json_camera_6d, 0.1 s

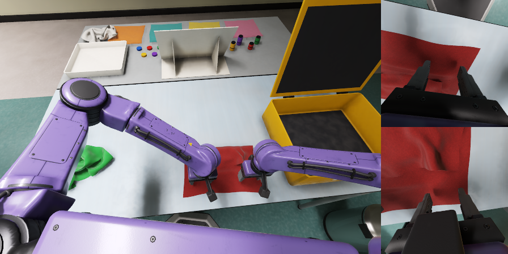R 230 195 663, 0 54 84, 100 -7 4, 59. L 40 205 656, 0 54 84, -100 8 -5, 60. Base. Head 6 57. Camera 705, 0 -54 -84
{"right": {"position": [0.230, 0.195, 0.663], "rotation": [-0.085, -0.839, 0.538, 0.996, -0.072, 0.044], "gripper": 0.059}, "left": {"position": [0.040, 0.205, 0.656], "rotation": [0.092, 0.838, -0.538, -0.996, 0.079, -0.048], "gripper": 0.060}, "base": [0.000, 0.000, 0.000], "head": [0.098, 1.001]}

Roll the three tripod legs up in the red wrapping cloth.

{"right": {"position": [0.244, 0.229, 0.644], "rotation": [-0.069, -0.841, 0.537, 0.998, -0.059, 0.035], "gripper": 0.059}, "left": {"position": [0.020, 0.239, 0.637], "rotation": [0.088, 0.838, -0.539, -0.996, 0.075, -0.046], "gripper": 0.060}, "base": [0.000, 0.000, 0.000], "head": [0.095, 0.998]}
